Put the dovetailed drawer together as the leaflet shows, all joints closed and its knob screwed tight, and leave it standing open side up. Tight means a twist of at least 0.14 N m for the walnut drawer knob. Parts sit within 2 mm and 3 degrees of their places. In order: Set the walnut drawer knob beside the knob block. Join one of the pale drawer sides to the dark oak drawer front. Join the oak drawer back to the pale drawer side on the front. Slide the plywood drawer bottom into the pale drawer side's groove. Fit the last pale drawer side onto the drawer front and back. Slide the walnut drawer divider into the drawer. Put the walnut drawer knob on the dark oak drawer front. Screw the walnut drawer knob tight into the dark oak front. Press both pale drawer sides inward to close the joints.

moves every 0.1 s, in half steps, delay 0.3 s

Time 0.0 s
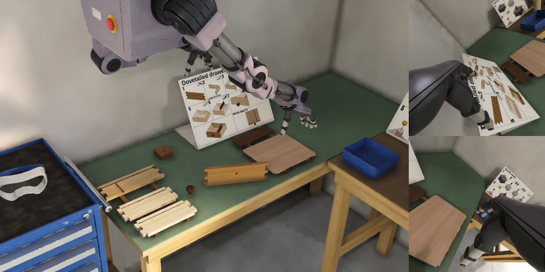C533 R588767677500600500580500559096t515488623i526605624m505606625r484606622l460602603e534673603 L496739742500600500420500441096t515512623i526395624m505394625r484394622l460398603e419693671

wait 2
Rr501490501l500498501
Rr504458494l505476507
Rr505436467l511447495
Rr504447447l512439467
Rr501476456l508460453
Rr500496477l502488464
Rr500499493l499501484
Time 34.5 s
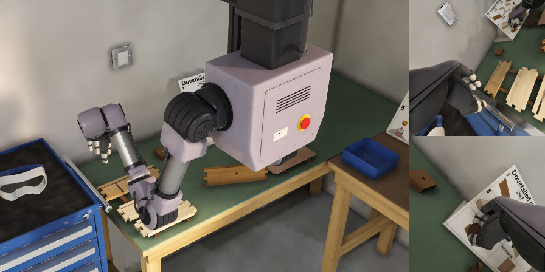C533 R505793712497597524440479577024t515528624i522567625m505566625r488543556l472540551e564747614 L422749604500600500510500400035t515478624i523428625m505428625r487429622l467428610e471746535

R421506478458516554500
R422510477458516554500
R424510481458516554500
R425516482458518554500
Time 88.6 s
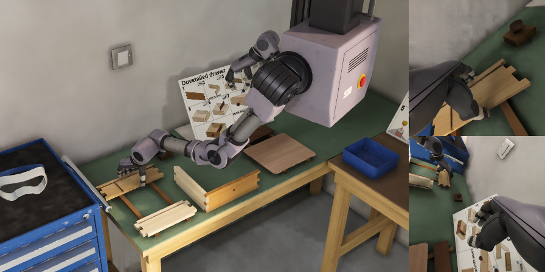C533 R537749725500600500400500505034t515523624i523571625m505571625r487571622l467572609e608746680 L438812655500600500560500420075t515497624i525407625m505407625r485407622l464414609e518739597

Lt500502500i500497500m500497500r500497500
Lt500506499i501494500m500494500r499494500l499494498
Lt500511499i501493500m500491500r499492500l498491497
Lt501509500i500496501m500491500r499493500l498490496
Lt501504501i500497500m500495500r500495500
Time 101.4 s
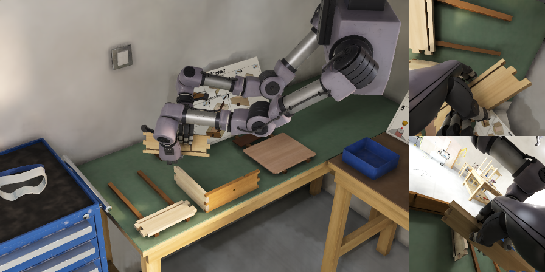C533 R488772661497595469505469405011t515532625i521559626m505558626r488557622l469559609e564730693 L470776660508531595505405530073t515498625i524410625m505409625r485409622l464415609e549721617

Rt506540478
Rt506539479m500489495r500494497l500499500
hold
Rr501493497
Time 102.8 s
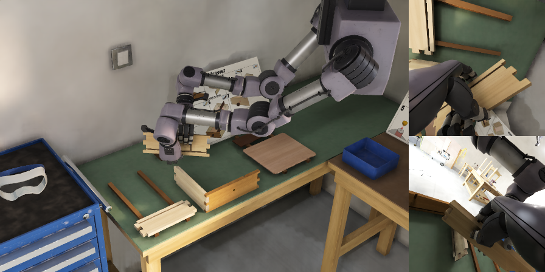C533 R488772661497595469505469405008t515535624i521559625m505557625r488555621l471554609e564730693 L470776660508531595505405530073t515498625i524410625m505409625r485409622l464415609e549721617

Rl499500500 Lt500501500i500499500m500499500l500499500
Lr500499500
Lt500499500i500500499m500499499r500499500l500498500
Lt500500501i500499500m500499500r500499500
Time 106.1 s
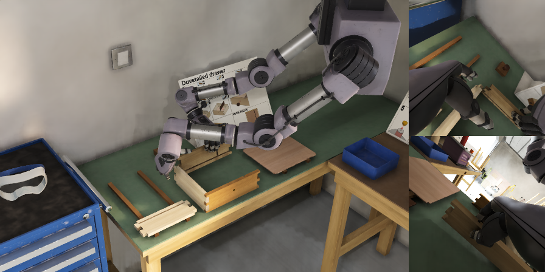C533 R512799689515597481568476431008t515535624i521559625m505557625r489555621l471554609e555722702 L478782644551557564582445484096t515512623i526396625m505394625r484394622l461400604e554728608

L507518482493546545500
L505518480493546547500
L503518482493546547500
L503516486491544543500
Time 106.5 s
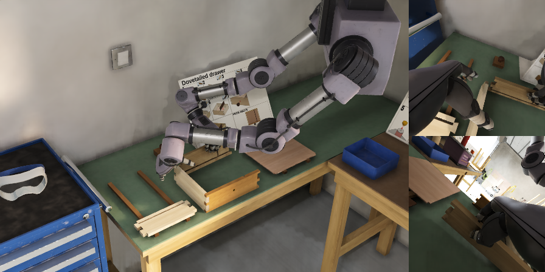C533 R512799688515597481568476431008t515535624i521559625m505557625r489555621l471554609e555723702 L479786640549573548586468460096t515512623i526396625m505394625r484394622l461400604e556730606

Rt506538480m500488494r500495498 L503516490490540539500
L502512494492534533500
L500508496495524522500
L500504498499512512500
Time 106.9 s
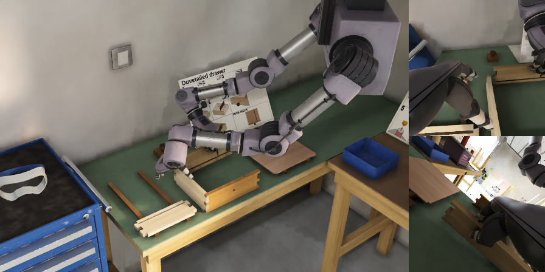C533 R512799688515597481568476431008t515535624i521559625m505557625r489555621l471554609e555723702 L479790635534590527574493433096t515512623i526396625m505394625r484394622l461400604e559733605

L500502498
hold
hold
hold
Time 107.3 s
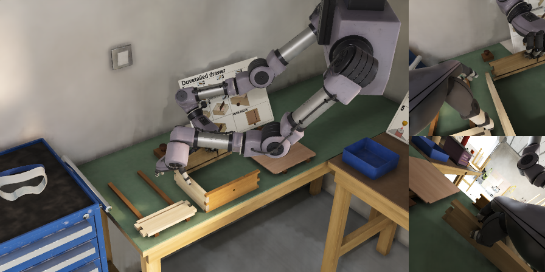C533 R512799688515597481568476431008t515535624i521559625m505557625r489555621l471554609e555723702 L479792634527594522566499425096t515512623i526396625m505394625r484394622l461400604e560733605

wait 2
R500500498502498504500 L502512502
R500502494506498508500 L504526504
R503504488511498513500 L508546505
R503508484515498517500 L508560505
R503512482515498517500 L510560507
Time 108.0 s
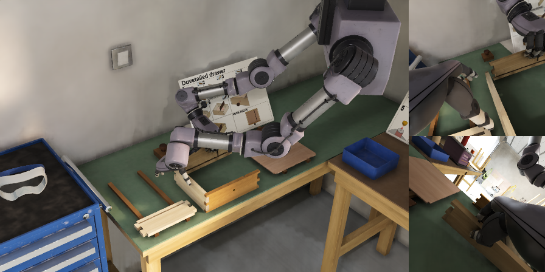C533 R512799688514597481569477431008t515535624i521559625m505557625r489555621l471554609e556723702 L479792634527594522566499425096t515512623i526396625m505394625r484394622l461400604e560733605

R501514484515498515500 L508548507498500502500
R499512490511500509500 L506532508
R500510496506500506500 L504520504
L502508502500500500500
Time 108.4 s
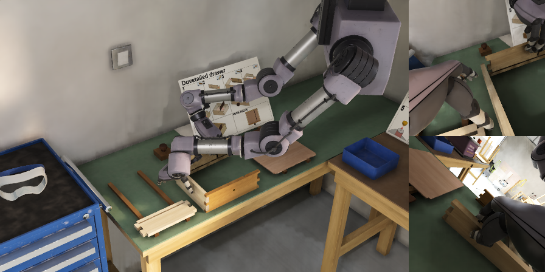C533 R512801686504599491571491431008t515535624i521559625m505557625r489555621l471554609e564730696 L481803635527594522566499425096t515512623i526396625m505394625r484394622l461400604e558732605

hold
L500500500
hold
hold
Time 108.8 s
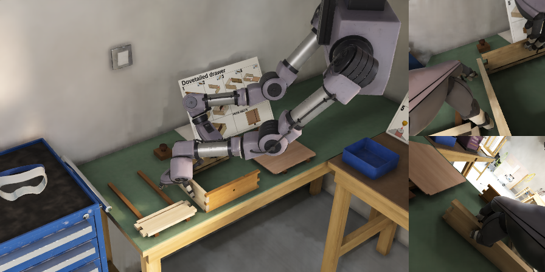C533 R512803685500600496572498430008t515535624i521559625m505557625r489555621l471554609e566732693 L482808636526594522566499425096t515512623i526396625m505394625r484394622l461400604e557732606

hold
hold
R498502498 L502500502
R498504498
R498504498498500502500 L502500502
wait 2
L500500500
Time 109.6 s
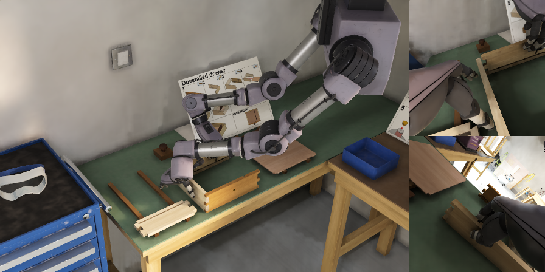C533 R512803684499600496572498431008t515535624i521559625m505557625r489555621l471554609e566731693 L482808637526594522566499425096t515512623i526396625m505394625r484394622l461400604e558732606

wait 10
Rt505537481i498476489r500494497
hold
hold
hold
R496500496
R494500494
R494500492
R496500494
R496500492
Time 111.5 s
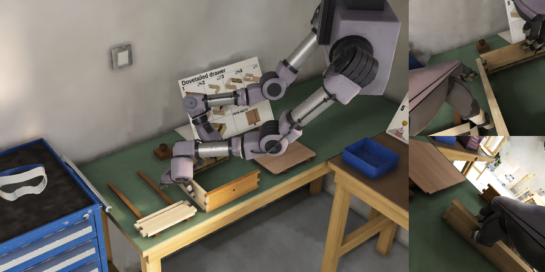C533 R511804684499600496572498431008t515535624i521559625m505557625r489555621l471554609e566731693 L483808637526594522566499425096t515512623i526396625m505394625r484394622l461400604e558732606

R494500492
R492500493 L500500500
R490500493 L502500502
R490500493
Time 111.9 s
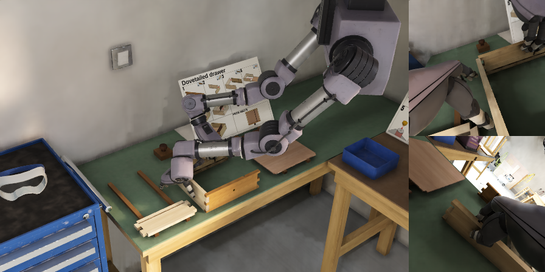C533 R510803683499600496572498431008t515535624i521559625m505557625r489555621l471554609e564730693 L483808637526594522566499425096t515512623i526396625m505394625r484394622l461400604e558732606

R490500493
R490500493
R492500495
hold
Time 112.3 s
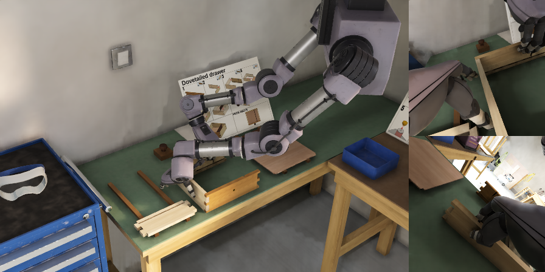C533 R508803682499600496572498431008t515535624i521559625m505557625r489555621l471554609e562728693 L483808637526594522566499425096t515512623i526396625m505394625r484394622l461400604e559732606

R498500498 Lt501501500i500498499
Li500497499
hold
hold
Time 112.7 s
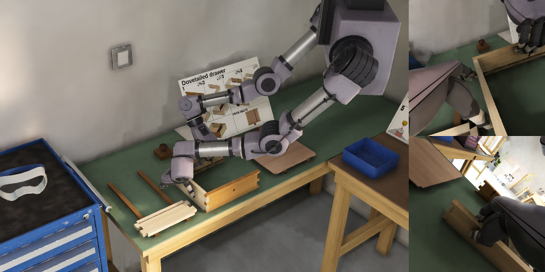C533 R507803681499600496572498431008t515535624i521559626m505557625r489555621l471554609e560726692 L483808637526594522566499425096t514512623i526396625m505394625r484394622l461400604e558732606

Rt502520493i499487495m500494497r500498499 Lt502500500i500497499
Rt500501500i500499500m500499500r500499500 L500500500
Rt500499500i500501500m500501500r500501500l500501500
hold
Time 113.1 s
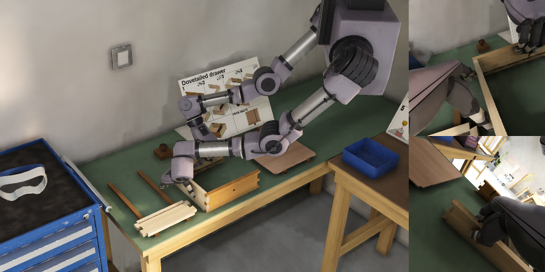C533 R507803681499600496572498431008t516535624i521559626m505557625r489555621l471554609e560726692 L483808637526594522566499425096t515512623i526394624m505394625r484394622l461400604e558732606

Rt500500499i500501499m500501499r500501500l500502500
Ri500501500m500501500r500502500l500502500
Rt500496500i500505500m500505500r500505500l499506500 Li500501500
Rt499492500i501508500m500508500r499510500l497512501 Lt501500499
Rt499489500i501509500m500510500r499512500
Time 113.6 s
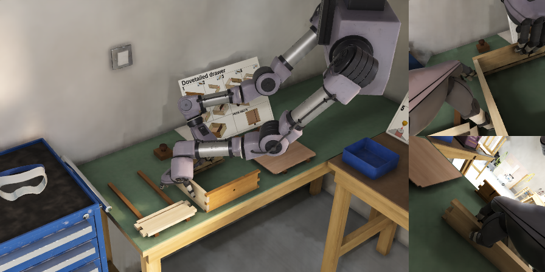C533 R507803680499600496572498431012t516533624i522561626m505559625r488556621l470555609e560726692 L483808637526594522566499425096t515512623i526393624m505394625r484394622l461400604e558732606

Rt499493500i501506500r499510500l498509500
Rt500497500i500502500l499506500 Lt501499500
Lt501498501
Rm500501500 L500500500t501497501
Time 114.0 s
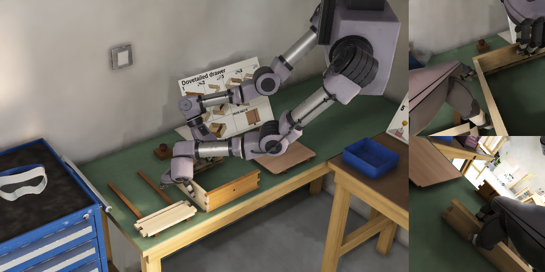C533 R507803680499600495572498431030t515524624i522569626m505568625r487567621l468566610e560726692 L483808637526594522566499425096t516512622i526394624m505394625r484394622l461400604e558732606

L498500500t501496501
hold
L498500498
R498494500500502502500 L498496496t499502501
